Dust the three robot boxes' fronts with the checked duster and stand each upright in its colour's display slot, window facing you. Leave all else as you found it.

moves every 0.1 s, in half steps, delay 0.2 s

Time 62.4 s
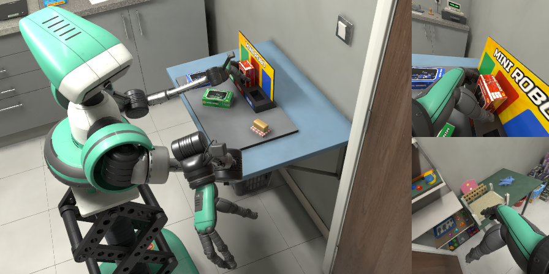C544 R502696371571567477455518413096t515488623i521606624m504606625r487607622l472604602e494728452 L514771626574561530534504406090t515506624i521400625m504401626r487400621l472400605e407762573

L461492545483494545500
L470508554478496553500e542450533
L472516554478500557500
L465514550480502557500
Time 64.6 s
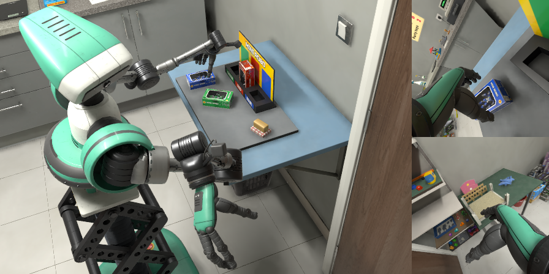C544 R502695371571567477455518413096t515488623i521606624m504606625r487607622l472604602e494728452 L474777647473596492529500404088t515505624i521401626m504402626r487401621l472401605e419738587

L496540500t500493501i500503501m500502500
L496540498t499500500i500501500m500501500
L498530498
L498520500
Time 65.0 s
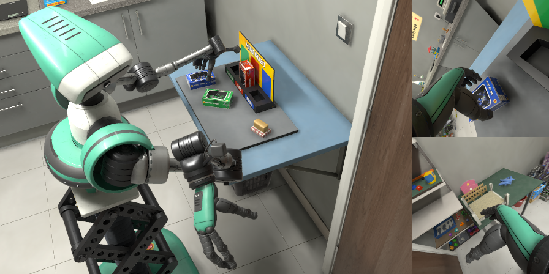C544 R502695371571567477455518413096t515488623i521606624m504606625r487607622l472604602e494728452 L473784647473596492529500404078t516498624i521406626m504405625r487406621l473404607e418741587

L498510500i500499500
L498504500t500501500
hold
hold
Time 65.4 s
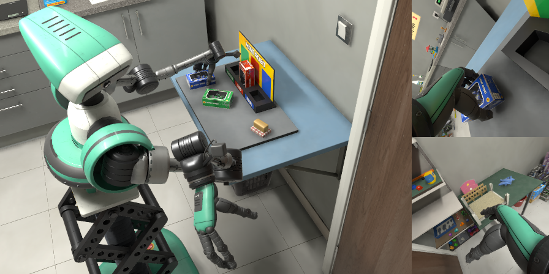C544 R502695371571567477455518413096t515488623i521606624m504606625r487607622l472604602e494728452 L473789646473596492529500404079t515500624i521407626m504406625r487406621l473404607e417743586

hold
Lt500495500i500504500m500505500r500506500l500504502
hold
Lt500495500i500504500m500505500r500505500
Lt500495500i500504500m500505500r500505500l500504501
Lt500495500i500504500m500505500r500505500l500507501
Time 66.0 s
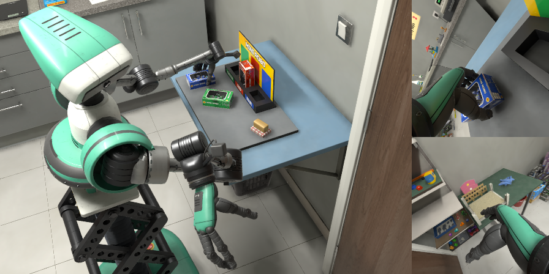C544 R502695371571567477455518413096t515488623i521606624m504606625r487607622l472604602e494728452 L473789646473596492529500404073t515497624i521409626m504410625r487410621l473407608e417743586

Lt501500500i500504500m500501500r500505500
Lt500501500i500499500m500499500r500499500l500505500
Lt500494500i499500500m500501500r501500500l500501500
Lt500492500i500501500r500501500
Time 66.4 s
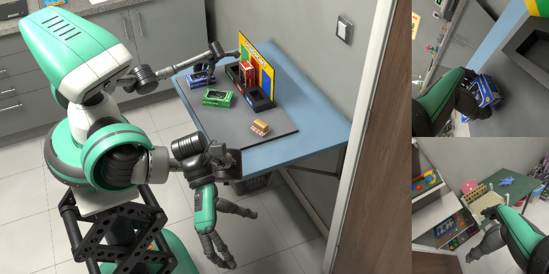C544 R502695371571567477455518413096t515488623i521606624m504606625r487607622l472604602e494728452 L473789646474596492529500404068t515496624i521413626m504413626r487414621l473415609e417743586

Lr500501500
L500496500i500503500m500503499
L500488500t499494500l500501500
L500472500502500498500m500503500
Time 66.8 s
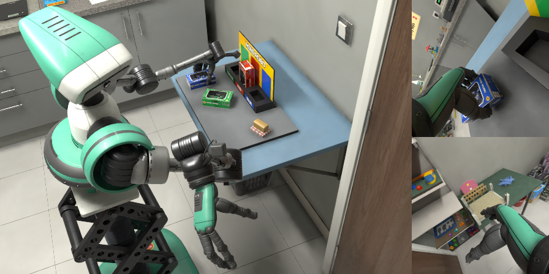C544 R502695371571567477455518413096t515488623i521606624m504606625r487607622l472604602e494728452 L473789646473596492529500404067t516494624i521412626m504413626r487413621l473415609e417743586

L500452498
L503432492505502490500
L509414485511504481500e469510518
L514414475516506467500
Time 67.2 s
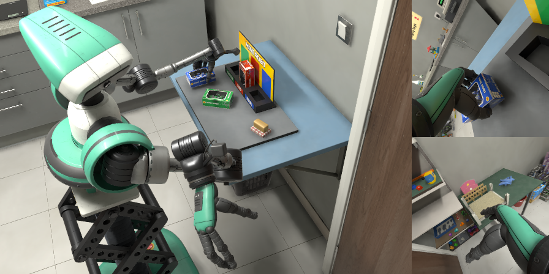C544 R502695371571567477455518413096t515488623i521606624m504606625r487607622l472604602e494728452 L473784646474596493529500404067t516494624i521413626m504413625r487413621l473416609e417742587

L520424465521508457500
L525436460521506449500
L527446458522506445500
L527450456520504443500
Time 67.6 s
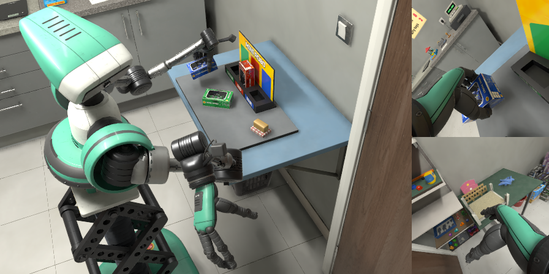C544 R502695371571567477455518413096t515488623i521606624m504606625r487607622l472604602e494728452 L477767642496600505525506403067t515494624i521413626m504413626r487413621l473416609e409747589

L529454454520504445500
L531454450518504445500
L532458448516502443500e472534476
L536462446516502443500
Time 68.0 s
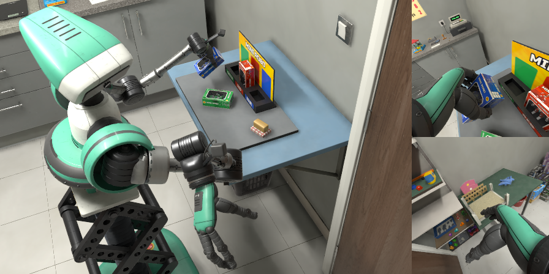C544 R502695371571567477455518413096t515488623i521606624m504606625r487607622l472604602e494728452 L484756634534592520526511404067t515494624i521413626m504413626r487413621l473416609e401756586

L540470443514500443500
L546480439514500443500
L553490435514498443500e495530456
L563506432516496445500e505526454
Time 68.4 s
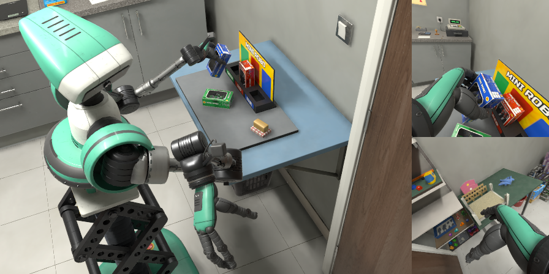C544 R501695371571567477455518413096t515488623i521606624m504606625r487607622l472604602e494728452 L493747623568568529529512405067t515494624i521413626m504413626r487413621l473416609e396763580

L571524431516496447500e517522449
L573538433513500455500e525516452
L568540442510502467500e529506460
L557540458508502476500e532498472
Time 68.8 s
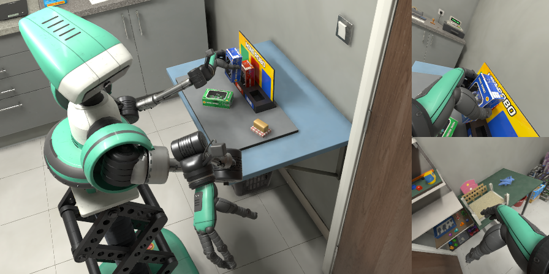C544 R501695371571567477455518413096t515488623i521606624m504606625r487607622l472604602e494728452 L505746612585537536535511407067t515494624i521413626m504413626r487413621l473416609e397769570

L548540473505502484500
L537538488503502490500
L530532498
L522524501
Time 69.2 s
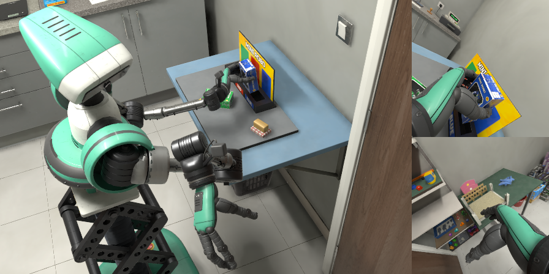C544 R502696371571567477455518413096t515488623i521606624m504606625r487607622l472604602e494728452 L520755601592513537536510407067t515494624i521413626m504413626r487413621l473416609e404769563

L514514503500500500500
L506506502
hold
L500500500
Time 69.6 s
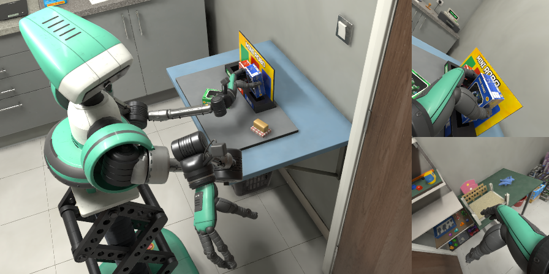C544 R502696371571567477455518413096t515488623i521606624m504606625r487607622l472604602e494728452 L525760601592511537536509407067t515494624i521413626m504413626r487413621l473416609e407768562

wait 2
L500502500502500502500
L500506500504498504500
L500508500504498506500
L500510500
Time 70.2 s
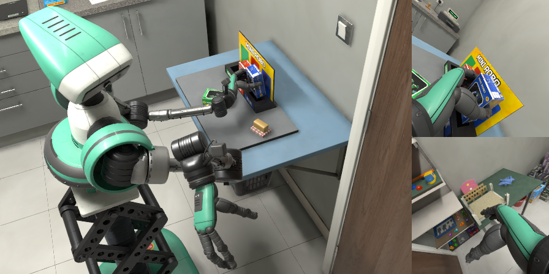C544 R502695371571567477455518413096t515488623i521606624m504606625r487607622l472604602e494728452 L525761601592512537536510407067t515494624i521413626m504413626r487413621l473416609e408768562

L500510500502500502500
L500510500
L498510500
L496508496
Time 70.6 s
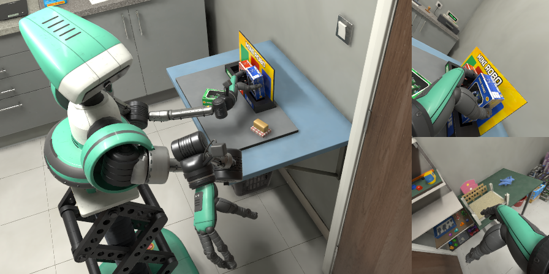C544 R502696371571567477455518413096t515488623i521606624m504606625r487607622l472604602e494728452 L525763601591514538536513408067t515494624i521413626m504413626r487413621l473416609e408768561

L496504494t501494500
L497502492
L497502492
L498504496498500500500
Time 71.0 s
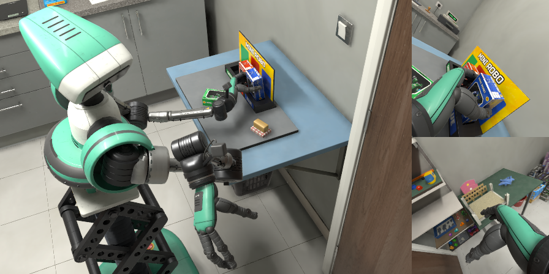C544 R502695371571567477455518413096t515488623i521606624m504606625r487607622l472604602e494728452 L525765600591514538536513408067t515494624i521413626m504413626r487413621l473416609e408768561

L500506500496500502500
L504508504494500506500
L506506506494500506500
L506504506492500505500
